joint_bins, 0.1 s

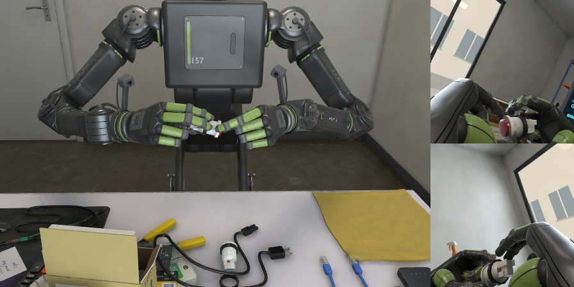R joints 34 40 -40 104 -44 20 151, 497 -31 238, 0 97 -23, 78 14 60, 42, tips 15 18 124, 24 75 125, 6 75 125, -10 41 66, -22 39 59. L joints 28 34 -40 116 28 -15 80, 496 1 232, 20 -96 -20, -89 -9 -44, 14, tips 15 -27 124, 15 -68 125, 7 -45 63, -10 -43 56, -22 -42 51. Torso joints 355. Camera 1144 -31 499, -91 3 -42, 3 100 1

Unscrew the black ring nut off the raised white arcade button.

127 128 129 128 128 129 126 96 128 132 128 128 125 128 128 125 128 128 128 128 128 128 128 128 128 128 129 129 126 129 1 128 128 128 128 128 128 128 128 128 128 128 128 128 128 128 128
